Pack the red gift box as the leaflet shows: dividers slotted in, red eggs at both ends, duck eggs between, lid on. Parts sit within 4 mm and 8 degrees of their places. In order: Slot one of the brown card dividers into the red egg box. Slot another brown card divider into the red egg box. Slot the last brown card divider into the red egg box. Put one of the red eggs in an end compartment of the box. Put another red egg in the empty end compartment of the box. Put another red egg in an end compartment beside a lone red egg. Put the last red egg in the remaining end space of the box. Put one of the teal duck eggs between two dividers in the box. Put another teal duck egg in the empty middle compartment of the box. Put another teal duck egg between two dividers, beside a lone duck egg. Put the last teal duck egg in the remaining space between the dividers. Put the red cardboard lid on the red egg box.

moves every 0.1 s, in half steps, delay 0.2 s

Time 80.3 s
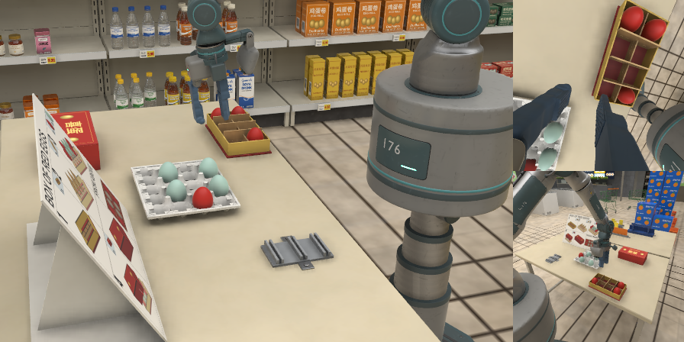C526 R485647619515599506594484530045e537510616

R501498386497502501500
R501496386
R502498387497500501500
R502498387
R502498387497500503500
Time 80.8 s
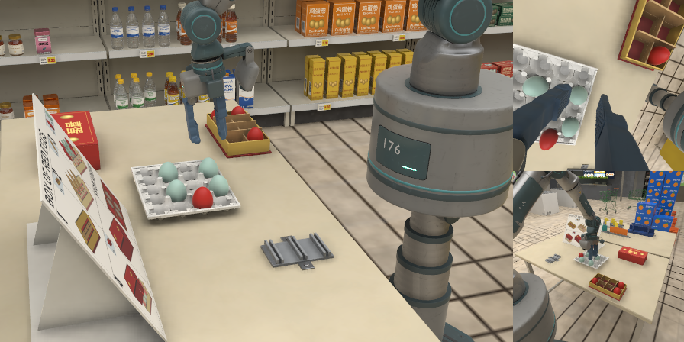C526 R485647590514599505594485530045e538512601

R501500389
R502510391
R501522401
R501534433499500502500
R502536467
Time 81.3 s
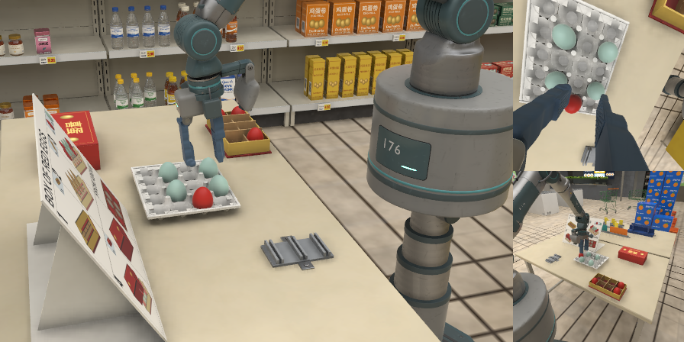C526 R484648561513599505594486530045e539517586

R503524492
hold
hold
hold
R500510500
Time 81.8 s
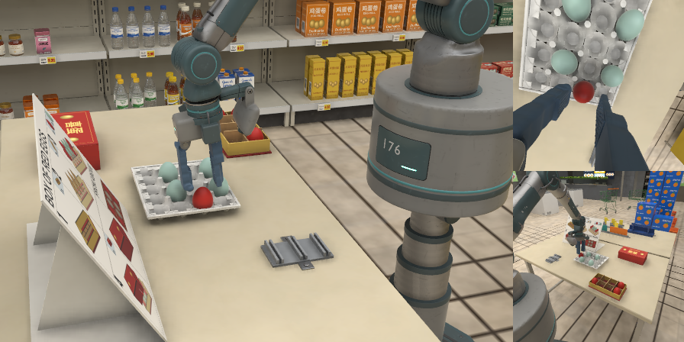C526 R484655552513599505595487530045e537523579

R497520497
R497526497
R497522497
R498520499
R500518500
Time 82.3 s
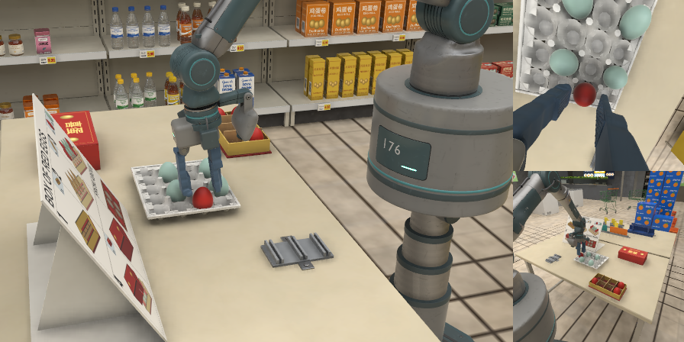C526 R484658551513599504594487530045e535526579

hold
hold
R502498501
R502498501500500500488
hold
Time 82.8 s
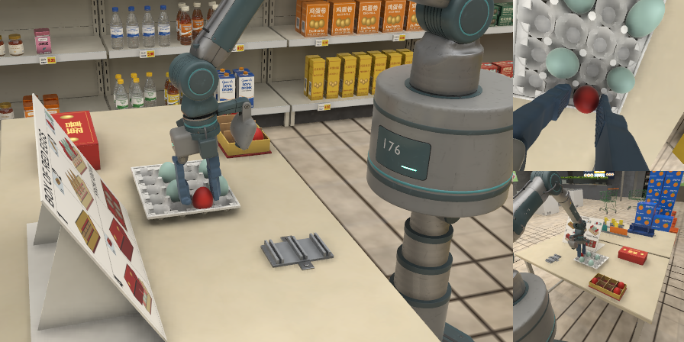C526 R483662551512599504595487530045e534529578

hold
hold
hold
R502498501499500502494
hold
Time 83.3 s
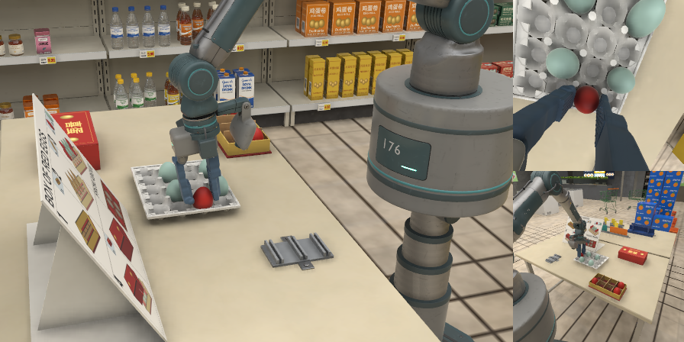C526 R483662551513599504594487530038e534529578

hold
R502494501
R502490501
R502486501
R504480499
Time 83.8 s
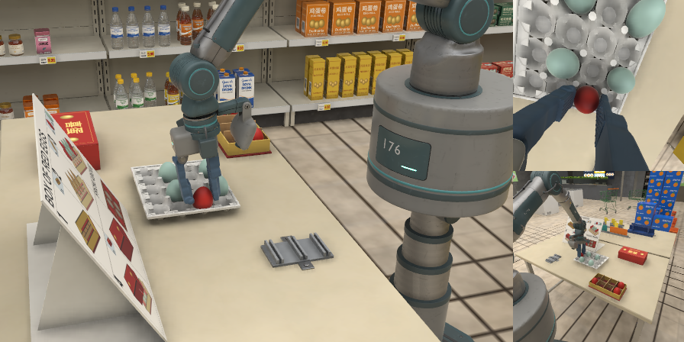C526 R483662551512599504595487530038e534528578

R504456499
R504432506
R507420530
R512426559
R518448586
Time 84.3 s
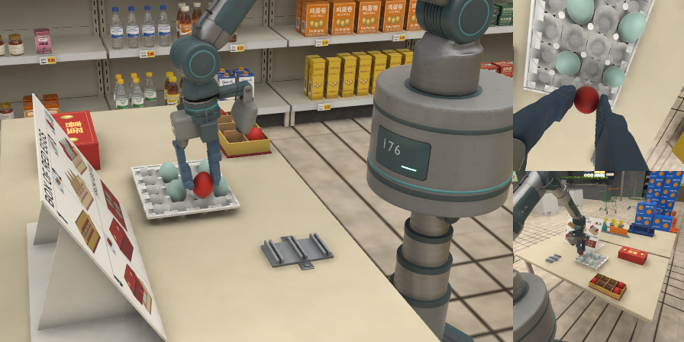C526 R483652552512599504595488530038e537523580

R522470600
R523488609
R523494611
R525498609
R525498609
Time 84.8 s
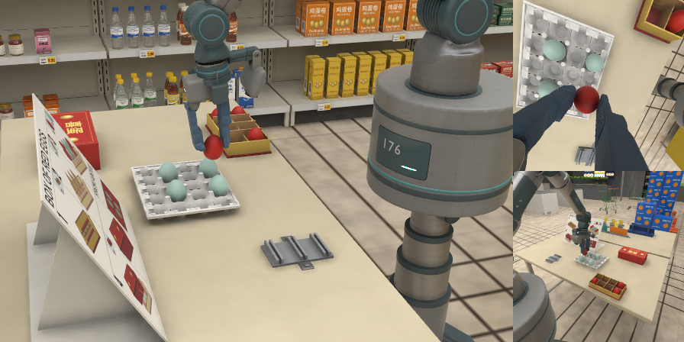C526 R488643575512599503595488530038e542510593

R525498609
R523498609
R523496609501498498500
R523498609
R523504607
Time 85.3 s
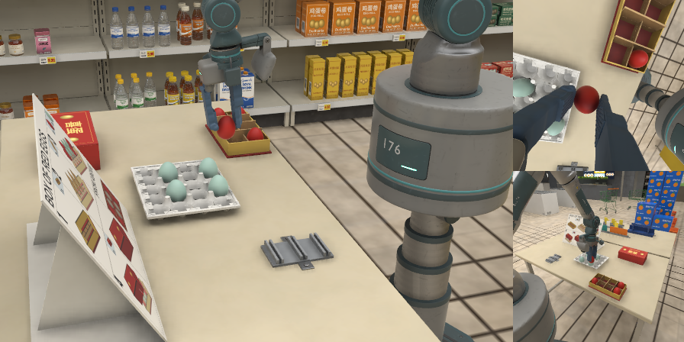C526 R493643603512599503595488530038e544504607

R522512598
R516520571
R509526541
R506520515
R503508503
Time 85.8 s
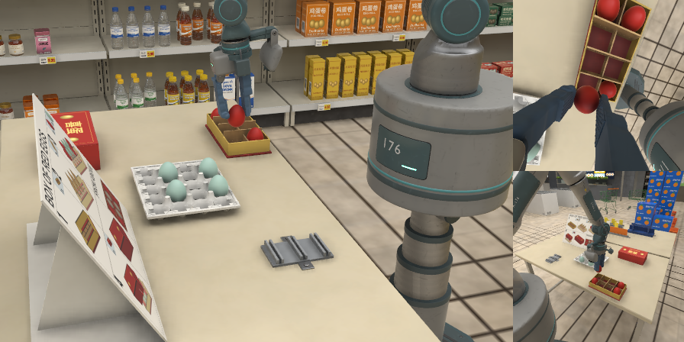C526 R498646627513599503594487531038e544503621

hold
hold
R503516499
R501536498
R501544498
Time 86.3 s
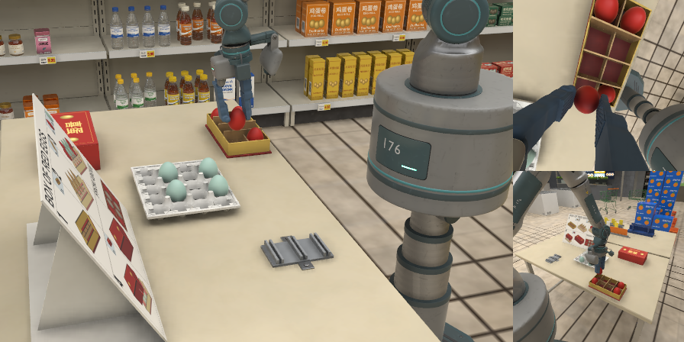C526 R498649628513599504594487531038e543505622

R501538498
R503528499501500503500
R503520499501500503510
R503510499500500500504
R502502501
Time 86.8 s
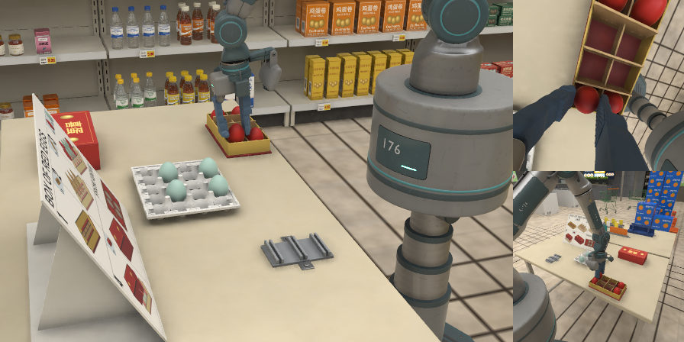C526 R498659627512599504594487531038e537511622

hold
hold
hold
hold
hold
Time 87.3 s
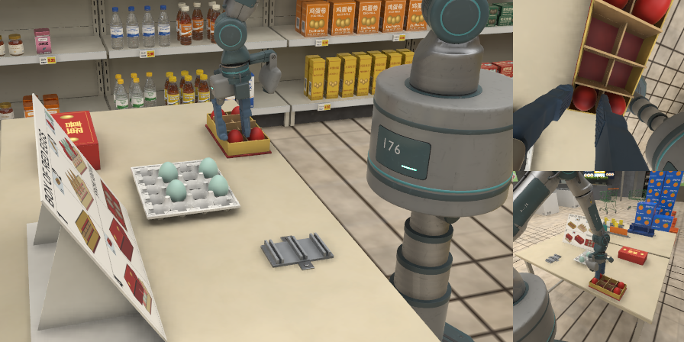C526 R498660627513599504594487531042e536512622

R504476499
R502454494
R494438475
R484442448500500500503
R474458420500500500503
R468480401
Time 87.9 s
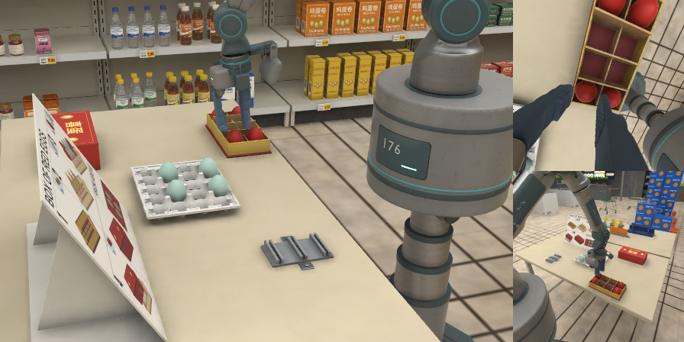C526 R497653626512599504594487531042e540508621

R465494391
R467498392
R468506396
R471518404499502502500
R479530432
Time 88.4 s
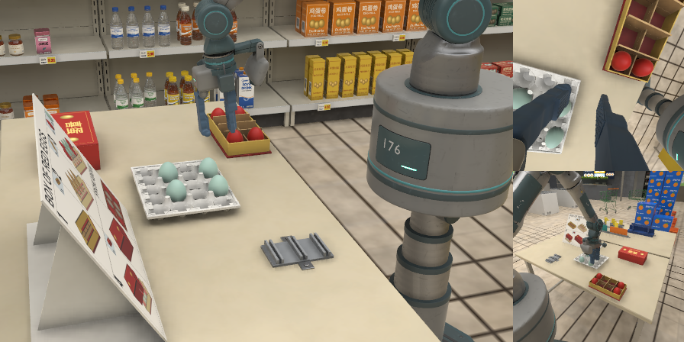C526 R489647601513599505594486531045e540509607

R489536463
R497524489
hold
hold
hold
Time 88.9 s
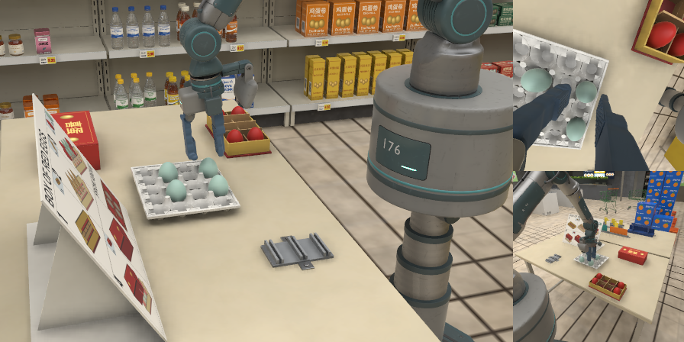C526 R484655586513599505595487530045e535517598

hold
hold
hold
R504498501
hold
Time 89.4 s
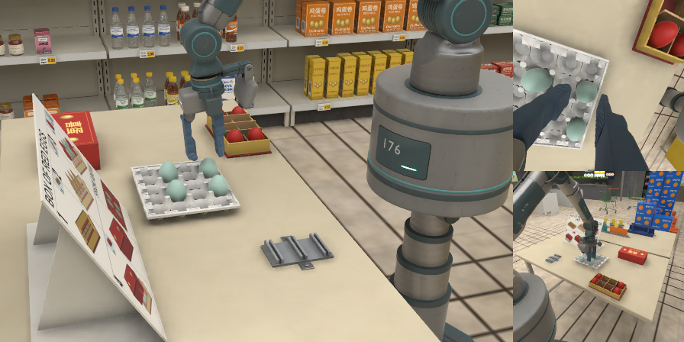C526 R484654586512599504595487530045e535516598

hold
hold
hold
hold
hold
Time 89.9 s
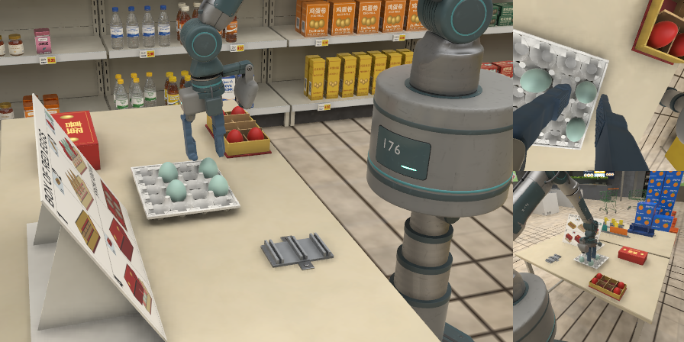C526 R484654587512599504595487530045e535516598

R503510499
R503520499
R503526499
R500522500
R502522501
R500518500
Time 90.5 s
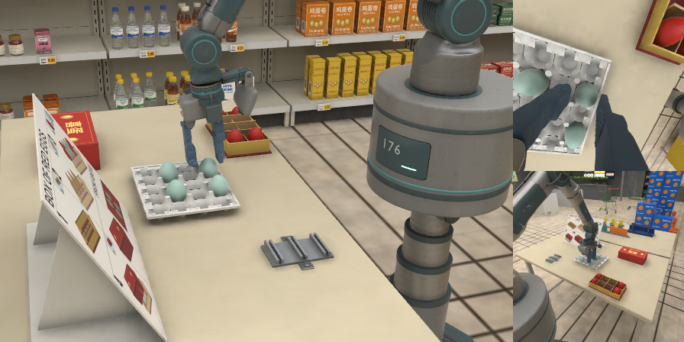C526 R484659586512599504595487530045e533519598

R501510498
hold
hold
R502498501500500500488
hold
hold
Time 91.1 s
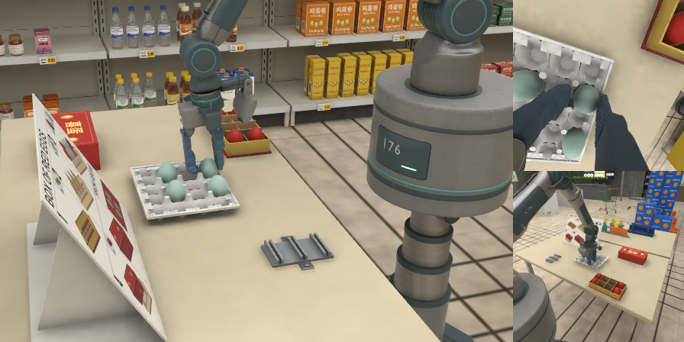C526 R483662586512599504595487530045e531522597

hold
hold
hold
R504496499500500500494
hold
hold
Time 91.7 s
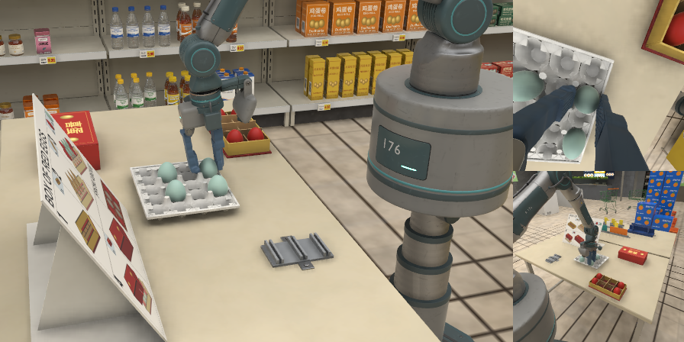C526 R483662586513599504595487530038e531522597

hold
R502494501
R502490501
R502484501
R503476499
R504452501
R504426506
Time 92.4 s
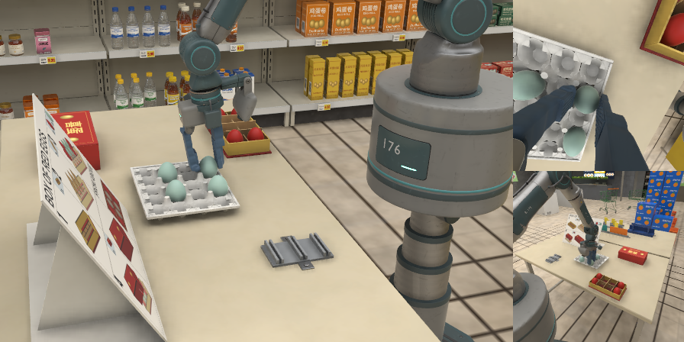C526 R483661586513599504595487530038e532521598

R512418535
R521430570
R529456598
R532476609500500500500
R533492612
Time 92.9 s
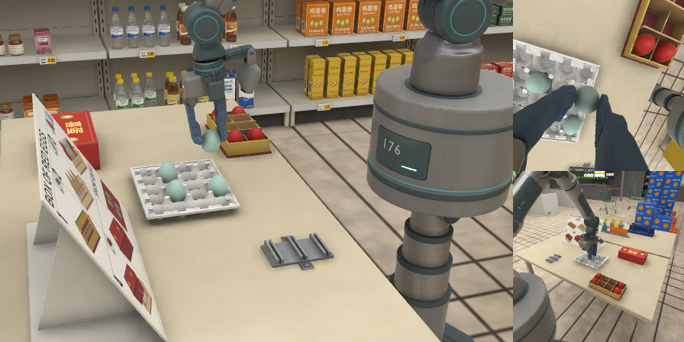C526 R485646593512599504595487530038e539510603

R533496612
R533498612
R533496612
R533496612
R531498611502498501500
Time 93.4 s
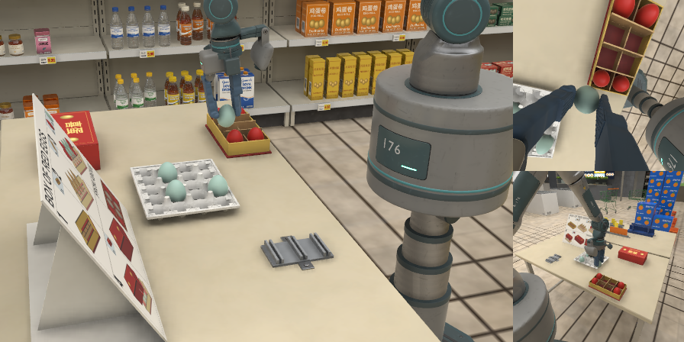C526 R493643621512599503595488530038e544504619

R531504611
R529510604
R522520577
R514528545
R507522517
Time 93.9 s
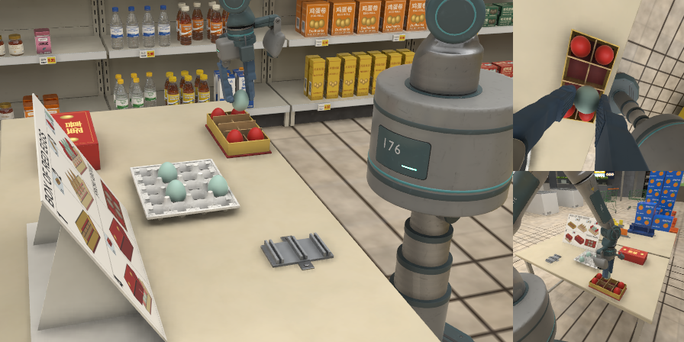C526 R501644650512599503594488531038e547502634

hold
hold
hold
R504510501
R504526499
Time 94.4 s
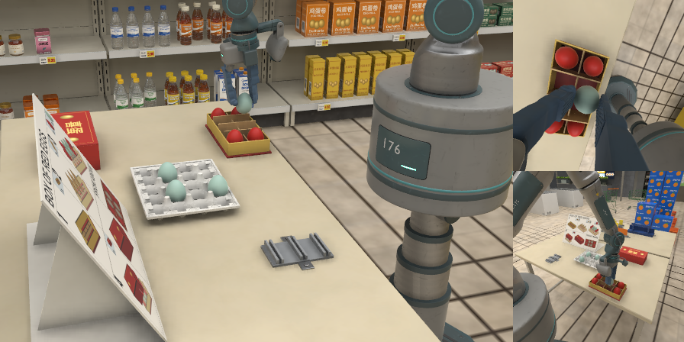C526 R502648655512599504594487531038e545505638

R504540499
R503540499
R502532501
R502520501
R502514501
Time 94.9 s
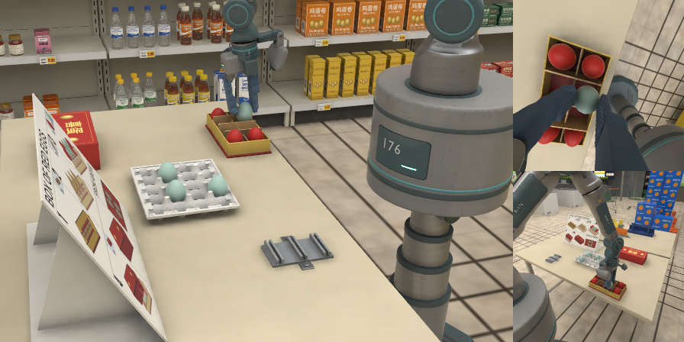C526 R503656655512599504594487531038e541509639

R503512499500500500510
R503508499500500500504
hold
hold
hold
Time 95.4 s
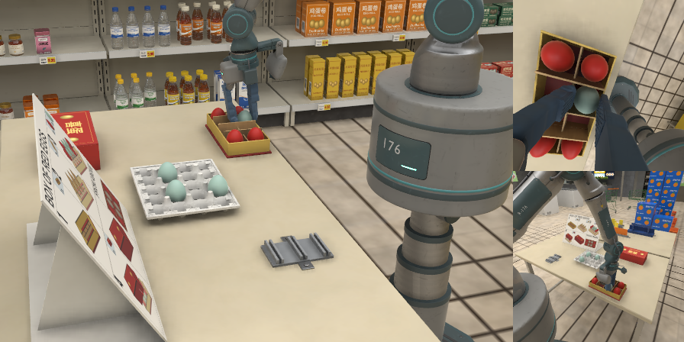C526 R502660655512599504594487531041e538513640

hold
hold
hold
R502478501
R501456496
R493440478
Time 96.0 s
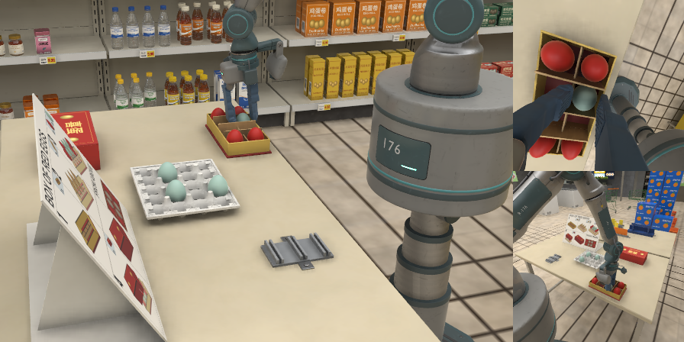C526 R502660655512599504594487531042e538512640

R481440456
R465456429
R456476413
R452492404
R452496404500500500503
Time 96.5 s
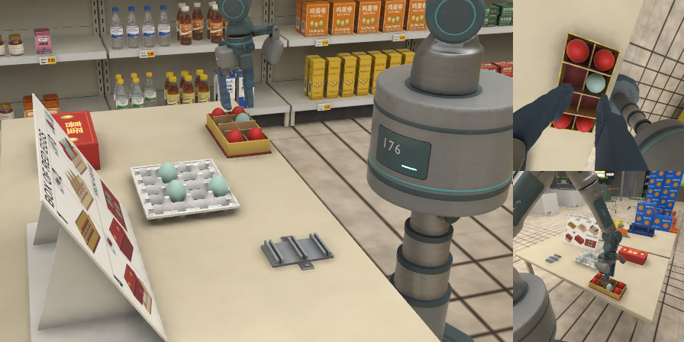C526 R498648647512599504594487531042e543506633

R453498402498502499503
R453498402497502501500
R452498404
R452498404
R452498402
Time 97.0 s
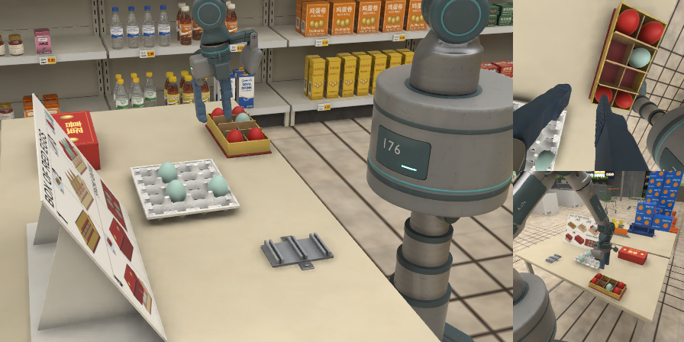C526 R485648623513599504594486530045e538510619

R452498402
R452496404
R452498404
R455508407
R459520415
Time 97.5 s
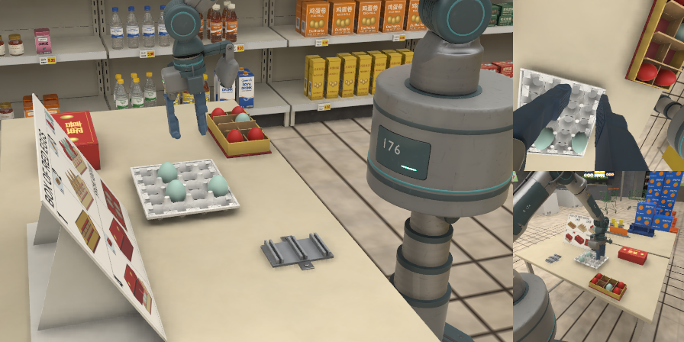C526 R472648598513599504594487530045e532517605

R471528440
R487532468
R499522491
hold
R502496501
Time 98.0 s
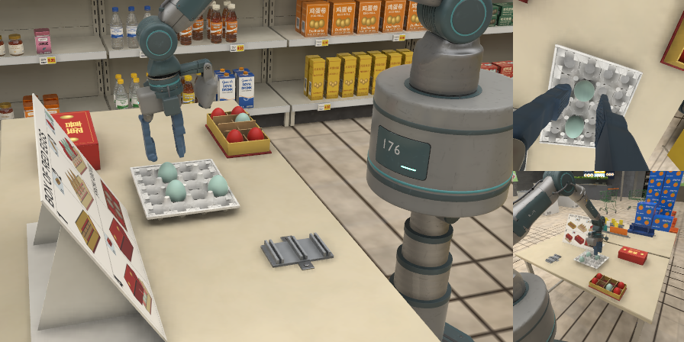C526 R463653580513599504594486530045e527529596

hold
R502498501
R502510501
R503520499
R501526498
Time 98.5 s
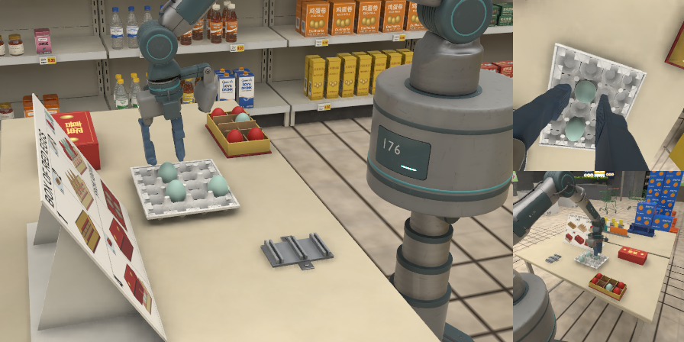C526 R463655580512599504595487530045e526529596

R499522497
R500520500
R502516501
R502508501
hold
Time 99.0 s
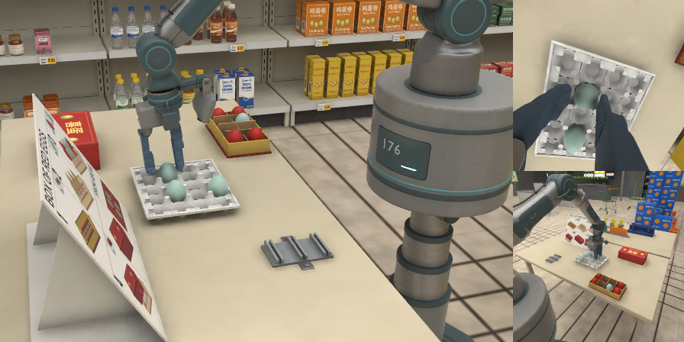C526 R462661580512599504594487530045e524534595

hold
R503498499500500500488
hold
hold
hold
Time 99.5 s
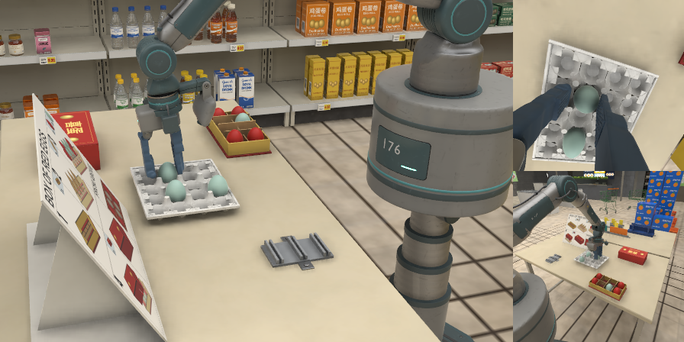C526 R462662580512599504594487530043e524535595

hold
R502498501500500500494
hold
hold
R503494499
R503490499
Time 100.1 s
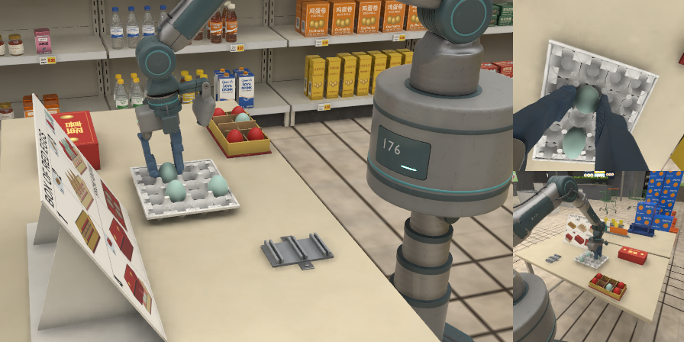C526 R462662580513599504594487530038e524535595

R504486499
R504480501
R502456501
R505432504
R520420523
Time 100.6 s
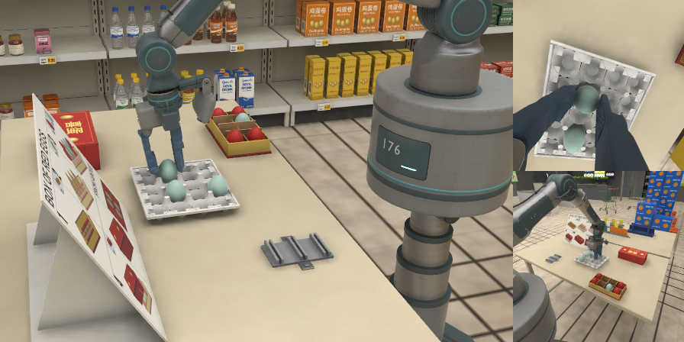C526 R462660580513599504594487530038e524533595

R537426548
R550446571
R559468585
R565488591
R567494591
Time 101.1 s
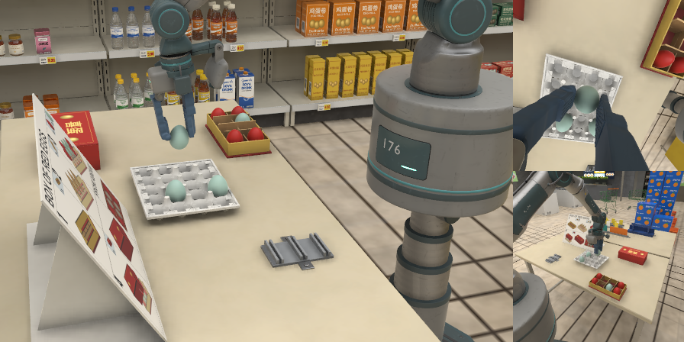C526 R470644590512599503595488530038e532519601

R567496591
R565496591
R565496591
R567498591
R567498591
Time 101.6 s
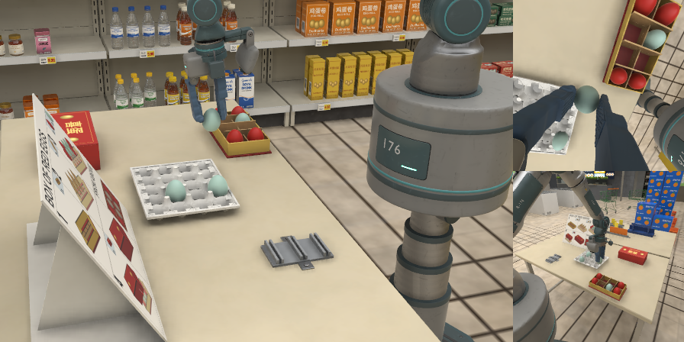C526 R486643614512599503595487530038e540508613

R565498591
R564502588
R559510583
R543520561502498501500
R527526534
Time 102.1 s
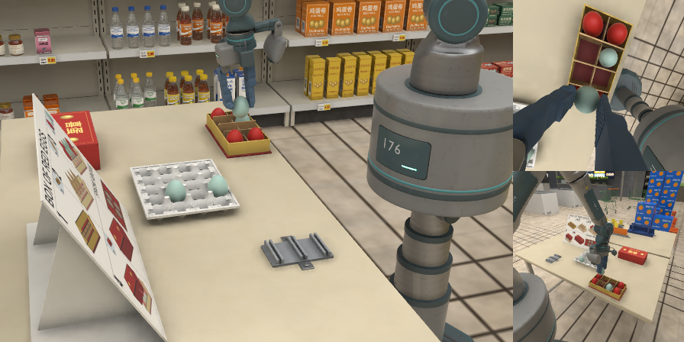C526 R502644637512599503595487530038e547501626

R513518513
R505506504
hold
hold
R502512501
R502528501
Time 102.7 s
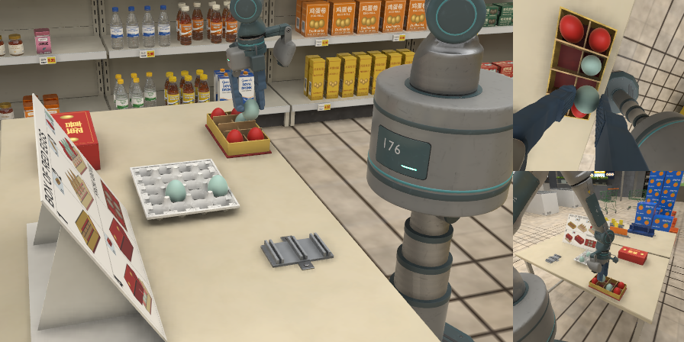C526 R506648643512599504594487531038e547502631

R502540501
R503540499
R503532499
R503522499
R502516501
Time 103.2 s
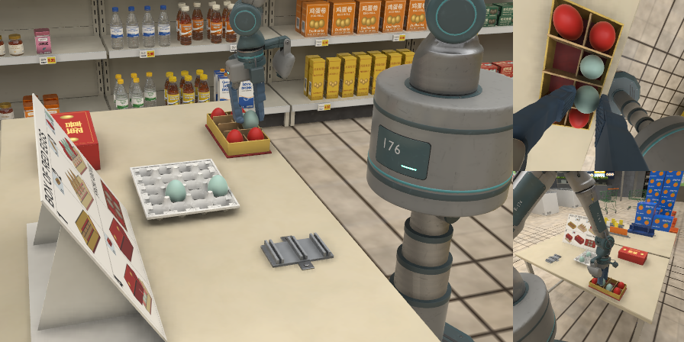C526 R506657643512599504594487531038e542507632

R504514501500500500510
R502508501500500500504
hold
R503496499
hold
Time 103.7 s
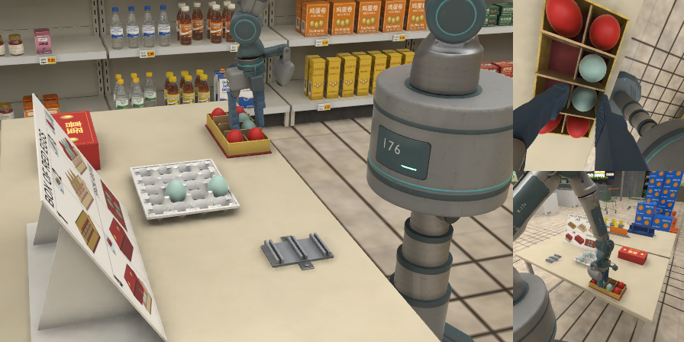C526 R506661644512599504594487531046e539510633

hold
hold
hold
hold
hold
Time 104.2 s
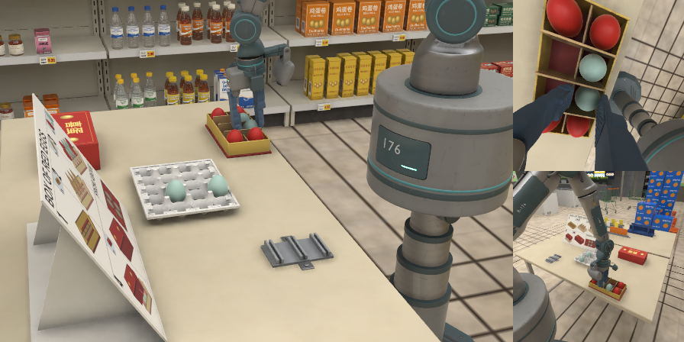C526 R506660643512599504594487531042e539510633

hold
hold
hold
R503476499
R502454494
